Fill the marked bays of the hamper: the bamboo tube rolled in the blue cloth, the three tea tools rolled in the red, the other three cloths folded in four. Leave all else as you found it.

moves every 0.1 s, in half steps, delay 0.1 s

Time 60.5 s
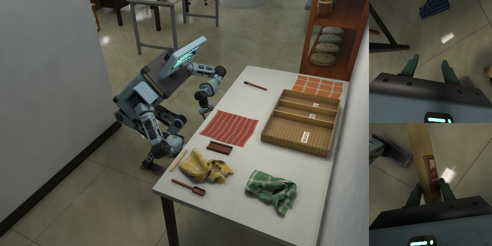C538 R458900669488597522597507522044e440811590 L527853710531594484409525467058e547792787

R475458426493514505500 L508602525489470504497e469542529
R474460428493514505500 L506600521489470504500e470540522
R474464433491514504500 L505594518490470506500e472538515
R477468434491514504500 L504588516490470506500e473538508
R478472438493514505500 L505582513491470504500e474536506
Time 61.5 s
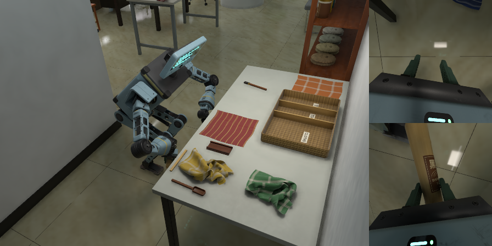C538 R446882635486598511599515495044e416789573 L530899718531594484440506420051e532811792

R487484462493512503500 L502548506491472505500
R491490478496508501500 L501530504494484502500
L498510501498494501500
hold
hold
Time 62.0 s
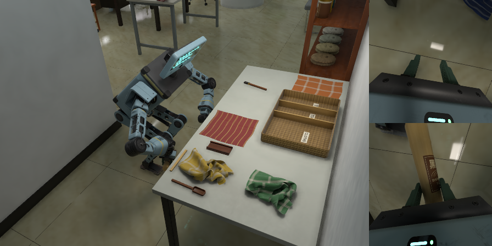C538 R444880629485598509598516487044e412786572 L530907719530594485454500411051e529815792

L500502500
R500510500e488522502 L499512498e470530518
R499526503e471552507 L499528498e438566533
R498542501e466570511 L499542503e421586535
R500548500e468572512 L503548501500500500500e420584525
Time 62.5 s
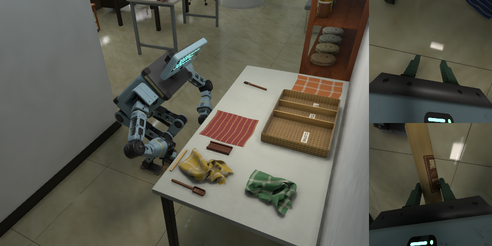C538 R444885629484598509598517487044e407795573 L530913719530594485454500411051e518827796

R502550499e472568515 L503550501e420580514
R500544500e473560515 L502544499e423570506
R501534502e475552514 L500534500e426560503
R500522500e475542514 L500522500e426552499
R500510500e481526512 L500510500e444532498
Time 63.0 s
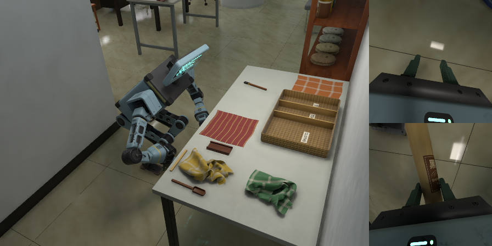C538 R444896629485598508598516487044e400810577 L531923719529594484454500411051e498845798

Le474510499
L500500500
hold
hold
B501499500
B503496500
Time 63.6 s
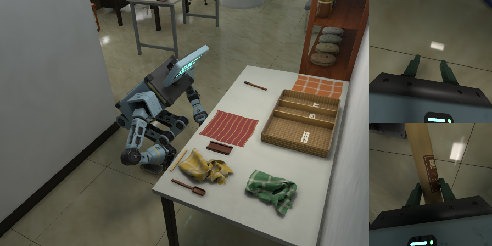C538 R444896629485598508598516487044e399811578 L530924719530594484454500411051e495846798

B507491500
B510487500
R500500500 B513482500
B516478500
B519475500
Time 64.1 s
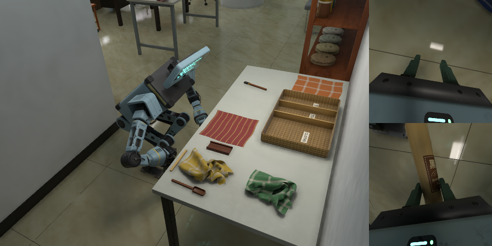C538 R445896621485598508598516487044e401811568 L532924711530594484454500411051e496846788

B521471500
B523469500
B525466500
B527464500
B528462500
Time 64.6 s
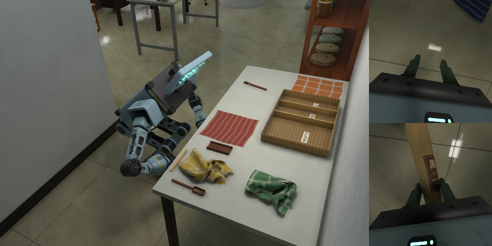C538 R448896601485598508598516487044e404811547 L535924691530594484454500411051e500846767

B528462500
B527462500
B527463500
B527463500
B527464500
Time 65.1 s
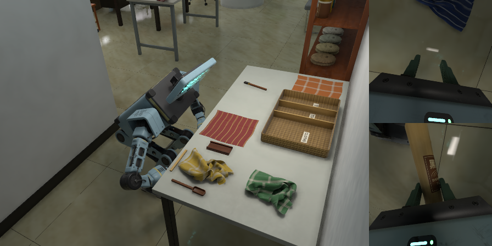C538 R452896576485598508598516487044e408811522 L539924666530594484454500411051e504846742

B525466500
B523469500
B521472500
B518475500
B516478500
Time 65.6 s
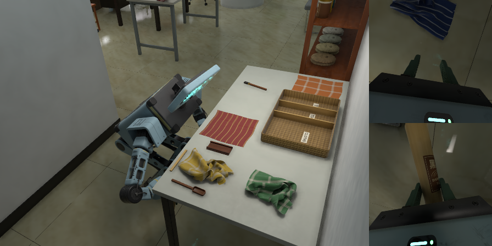C538 R455896555485598508598516487044e411811502 L542924645530594484454500411051e507846722

B513483500
B509487500
B506492500
B503496500
hold
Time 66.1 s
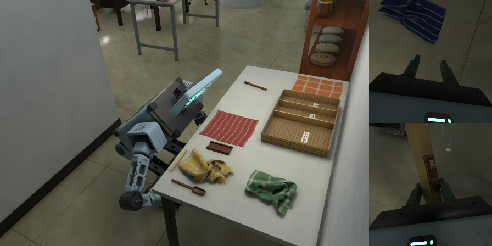C538 R457896546485598508598516487044e412811495 L543924636530594485454500411051e508846715

hold
L512510493501504497500
L525522488500506496497
L534530483500506494500
L538536481500508494500
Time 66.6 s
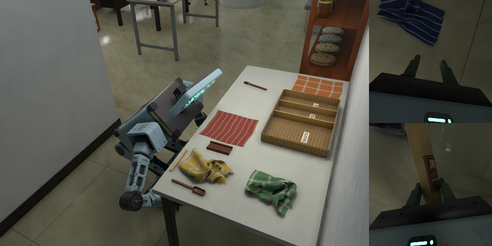C538 R457896546485598508598516487044e412811495 L547927634531594484452501412048e510847711

L540546480500508494500
L540556480500508494500
L534562483500508496500
L530562484500508496500
L523560487500506494497
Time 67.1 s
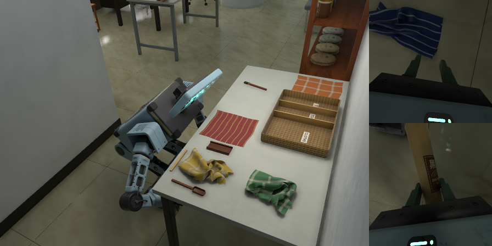C538 R457896546485598508598516487044e412811495 L557941629535592482445504416048e513851699

L516556492502506493500
L510548494502508493500
L509538495500508496500
L503524497
hold
